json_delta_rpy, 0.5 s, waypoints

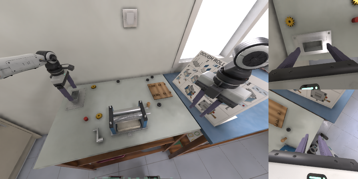R 366 -287 177, 1 0 -100, -87 -49 -1, 40. L 574 433 64, 0 0 -100, -96 -27 0, 112. Base. Head 0 46. Camera 150 0 531, 70 0 -72, 0 -100 0

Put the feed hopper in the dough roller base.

{"right": {"position": {"x": 0.2, "y": 0.1, "z": -0.1}}, "left": {"position": {"x": 2.1, "y": -0.7, "z": -43.9}, "rotation": {"roll": 0.0, "pitch": -0.5, "yaw": -0.5}}, "head": {"pan": -0.1, "tilt": 0.0}}
